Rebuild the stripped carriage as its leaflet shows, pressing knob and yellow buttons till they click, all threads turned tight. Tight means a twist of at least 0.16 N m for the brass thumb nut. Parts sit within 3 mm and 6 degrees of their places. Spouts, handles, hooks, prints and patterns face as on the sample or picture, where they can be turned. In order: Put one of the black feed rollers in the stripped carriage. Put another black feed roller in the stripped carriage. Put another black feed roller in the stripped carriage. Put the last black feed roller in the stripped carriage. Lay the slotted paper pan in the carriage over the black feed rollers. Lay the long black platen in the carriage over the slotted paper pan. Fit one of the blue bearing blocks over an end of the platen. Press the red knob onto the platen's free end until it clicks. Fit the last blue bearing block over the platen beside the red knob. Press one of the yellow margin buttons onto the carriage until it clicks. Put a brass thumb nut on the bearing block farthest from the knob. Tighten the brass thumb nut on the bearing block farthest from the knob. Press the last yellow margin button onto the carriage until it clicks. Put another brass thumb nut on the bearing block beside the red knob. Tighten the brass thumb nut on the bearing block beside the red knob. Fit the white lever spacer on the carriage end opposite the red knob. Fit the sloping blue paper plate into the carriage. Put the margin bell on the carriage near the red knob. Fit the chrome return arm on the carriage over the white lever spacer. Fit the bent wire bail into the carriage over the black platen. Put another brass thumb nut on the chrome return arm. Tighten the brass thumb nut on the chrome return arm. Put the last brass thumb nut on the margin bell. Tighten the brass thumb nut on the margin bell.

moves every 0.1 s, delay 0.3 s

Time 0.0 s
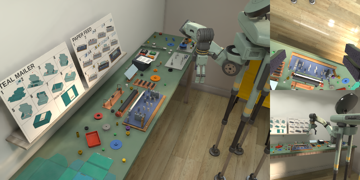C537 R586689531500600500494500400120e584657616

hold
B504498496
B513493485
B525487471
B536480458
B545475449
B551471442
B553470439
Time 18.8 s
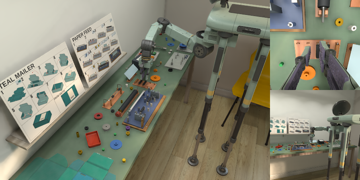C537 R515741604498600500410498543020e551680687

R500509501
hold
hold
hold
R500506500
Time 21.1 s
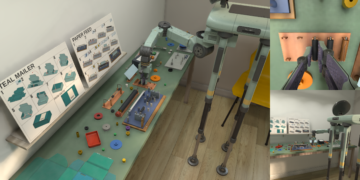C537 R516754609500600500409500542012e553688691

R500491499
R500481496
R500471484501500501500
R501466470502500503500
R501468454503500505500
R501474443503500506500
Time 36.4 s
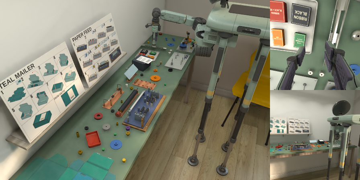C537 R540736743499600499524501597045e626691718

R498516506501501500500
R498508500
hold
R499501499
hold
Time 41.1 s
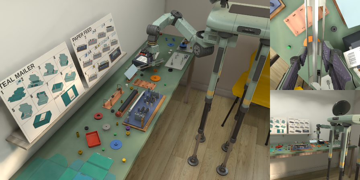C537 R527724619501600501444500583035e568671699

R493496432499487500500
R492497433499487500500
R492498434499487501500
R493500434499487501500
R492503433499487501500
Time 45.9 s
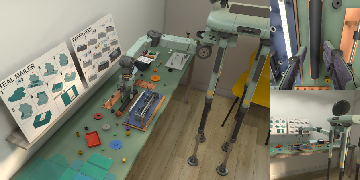C537 R487742553500600500409500542039e529681632

hold
R500500499
hold
R501500499
hold
hold
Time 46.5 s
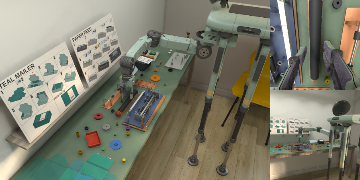C537 R487742552500600500409500542039e529681632

hold
R500506500
R500512500
R500516501
R500516501
R500513500
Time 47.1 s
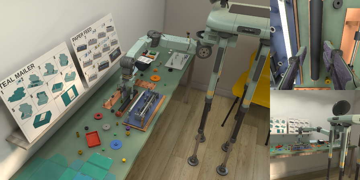C537 R487743552500600500409500542039e529683632

R500511500
hold
R500502500
hold
R500500500500500500485
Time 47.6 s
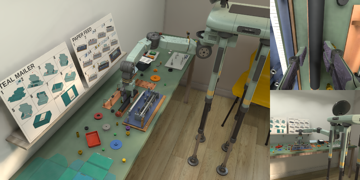C537 R487751553500600500409500542039e528686633

hold
hold
hold
hold
hold
hold
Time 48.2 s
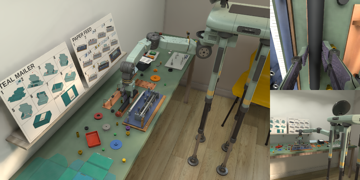C537 R487751553500600500409500542029e528686633

hold
R500500499500500500496
hold
hold
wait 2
R500490500
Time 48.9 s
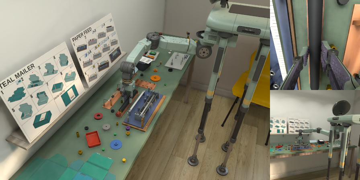C537 R487751553500600500409500542027e528686633

R502479499
R508463496
R516452492
R531451483
R544460477
R552475473e503487488
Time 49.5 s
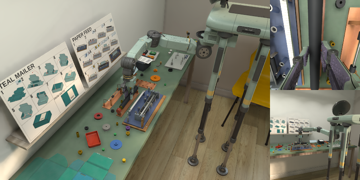C537 R490737551500600500409500542027e529678632

R554489472
R542511479
R525527487
R511529494
R503521499
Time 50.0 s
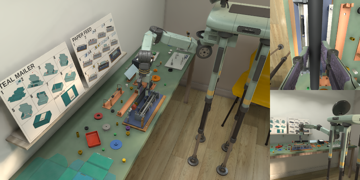C537 R516727538499600500409499542027e531672627

R501510500
hold
hold
hold
hold
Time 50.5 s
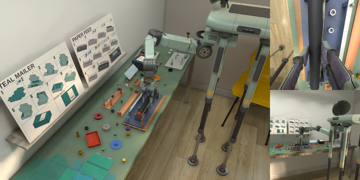C537 R519736536500600500409500542027e530676626

R500500500
R500502500499501500500
R500504500
R500504501
R500504500
R500505500
R500505500
R500505500
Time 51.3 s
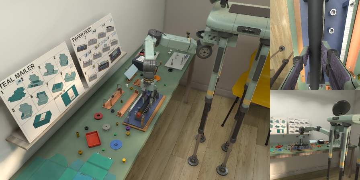C537 R518738536500600499410500543027e530677627

R501505500
R501505500
R501504500
R500499500
hold
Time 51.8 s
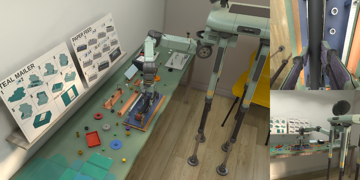C537 R518741536500600500410500543027e529678626

hold
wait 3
R501498500
hold
R500500500
R500503500
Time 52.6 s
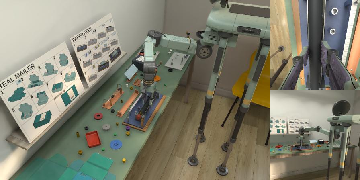C537 R518741536500600499410500543026e529678627

R500504499
hold
R500499500
hold
hold
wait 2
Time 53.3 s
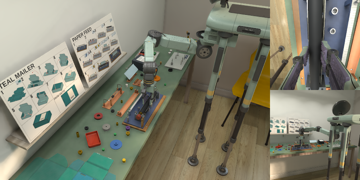C537 R518741536500600499410500543026e529678627

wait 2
R499499500499500501500
R499500500
R499503500
R500504500
hold
R500500500499500500500
hold
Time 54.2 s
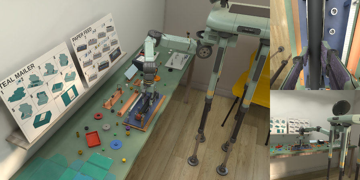C537 R518742536499600499410500543027e529679627

hold
R500500500500500500510
hold
hold
hold
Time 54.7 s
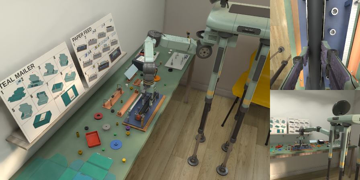C537 R518742536499600498410500543027e529679627

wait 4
R500501501
hold
hold
hold
R500500500500500500487
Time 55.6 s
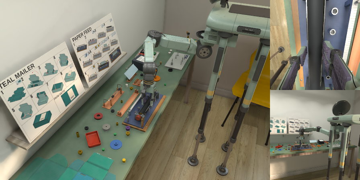C537 R518742537499600498410500543037e529679628

hold
hold
hold
hold
hold
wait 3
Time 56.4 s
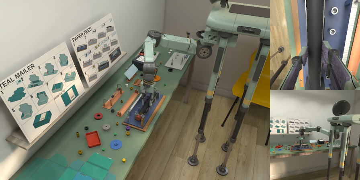C537 R518742537499600498410500543028e529679628

hold
R500500500500500500496
hold
hold
R501500501
R501500501500500500510
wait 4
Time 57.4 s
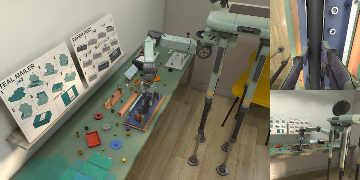C537 R518742537499600498410500543028e529679628

hold
hold
hold
R500492500
R500482503500500500487
R503473516500499500500
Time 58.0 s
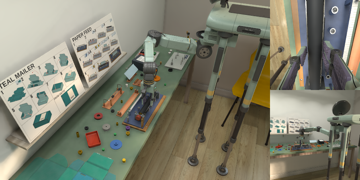C537 R518742537499600498410500543037e529679628

R507471531500498500500
R510478547500498500500
R513488559500497500500
R514496564501497500500
R514500566501497499500
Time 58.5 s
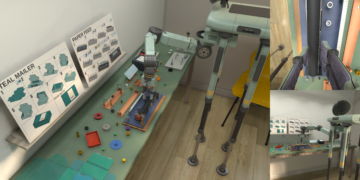C537 R520731546499600498409500541024e532672640

R514502565501497499500
R514502563501497499500e528509559
R514502565501497499500
R514502566501497499500
R514502565501496499500
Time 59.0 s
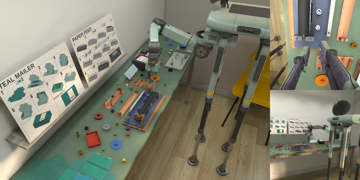C537 R527729580498600498407499536024e544673674

R514502564501496499500
R515502564501497499500
R515502565501497500500
R514502565501497500500
R514503565501497499500e568511529
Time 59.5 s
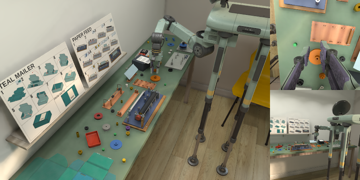C537 R535730615499600498405499530024e570680703

R514502564501497499500e570502521
R514502565501497499500e568503514
R514502563501497500500e565497506
R513502564501497500500e561500502
R514501565501497500500e557500498
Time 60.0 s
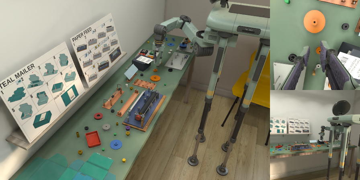C537 R542731650499600498403499525024e606685717

R514502565501497499500e549494494
R513501563501497499500e541498494
R514501564501497500500e535507494
R514502564501497500500e527509495
R513502564501497500500e522497493
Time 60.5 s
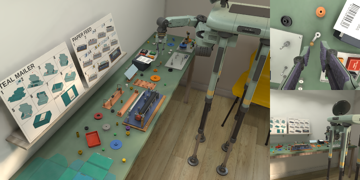C537 R550732685500600499402500519024e636685716

R513502564501497500500e516489493
R513501564501497500500e512493495
R513501563501497500500
R513502564501497500500
R513503563502497500500
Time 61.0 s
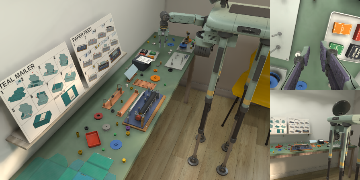C537 R557733719500600498401500513024e647684713

R513502564502497500500
R512502564501497500500
R512503564501497500500
R512504563501497500500
R512506562502497500500
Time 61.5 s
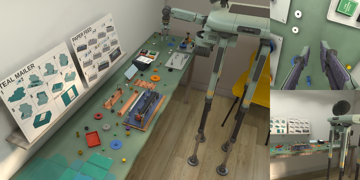C537 R565733754500600499400500508024e643686714

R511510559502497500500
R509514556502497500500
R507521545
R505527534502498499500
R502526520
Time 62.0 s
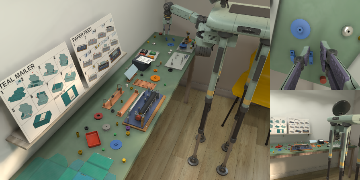C537 R572737787499600498400499502024e625688718

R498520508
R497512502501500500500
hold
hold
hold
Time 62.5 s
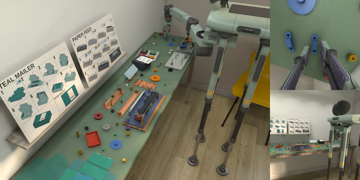C537 R574748799500600499400500500024e614693718

R496496493500503500500
R492492485500506500500
R489491477500510500500
R487493473500512500500
R490502481500509500500
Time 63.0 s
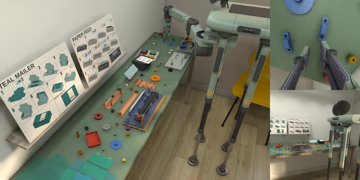C537 R573748797500600500400500502024e618692719

R495509491
R499509498
hold
hold
hold
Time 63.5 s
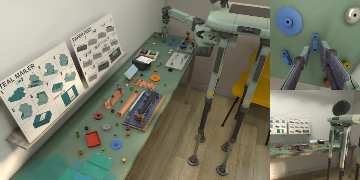C537 R568748788500600501401500516024e626693718

R500507500
R500513500
R500514500
R500512500
R500508500
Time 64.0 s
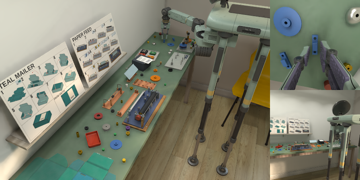C537 R568751788500600500401500516024e626694718

hold
hold
R500499500500500500485
R500500500
hold
hold
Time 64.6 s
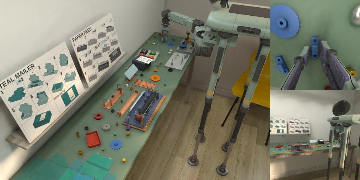C537 R568754788500600500401500516024e626696718

hold
hold
R500500500500500500495
hold
hold
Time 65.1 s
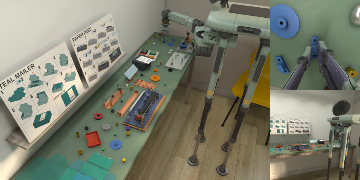C537 R568754788500600500401500516013e626696718

hold
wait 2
R500491499
R499480496
R497468486500498500500
R494462473500496500500
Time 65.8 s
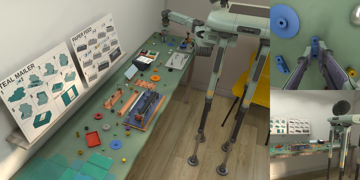C537 R568753788500600500401500516012e626695718

R491464458499494500500
R488472447499493500500
R485479439499492500500
R485485437499492500500e519498495
R485490435498491500500e515501496
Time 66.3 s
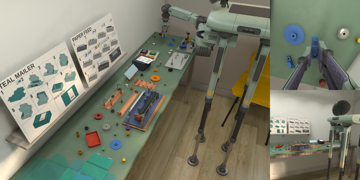C537 R564736771500600501400500508012e636686716

R485494435498491500500e510499497
R485495435498492500500
R484496434499492500500
R485497436499491500500
R485497435499491500500
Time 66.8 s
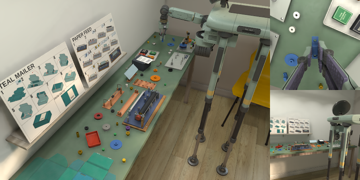C537 R557730736500600501400500492012e643684714

R485497435498491500500
R484497435498491500500
R484497434499491500500
R484497434499491500500
R484496434499491500500
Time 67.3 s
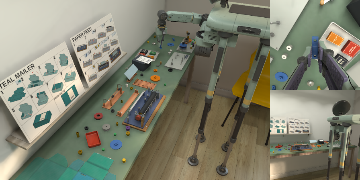C537 R549728702500600501403500476012e637681715

R485496435499492500500
R485497434499492500500
R484497434499491500500
R484496435499491501500
R484496434498491501500
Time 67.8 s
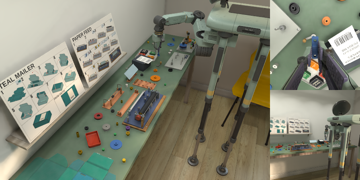C537 R541727666500600501408501461012e616675716

R485497435499491500500
R484497434499491500500
R484496436499492500500e439491469
R485496436499492500500e437503465
R485497434499491501500e439503458
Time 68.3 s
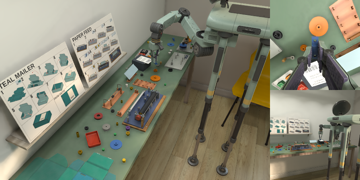C537 R533725631500600501416501446012e583667706

R484497435499491501500
R485496436499492500500
R485496435499491500500
R485496435499491501500
R485496436499492501500
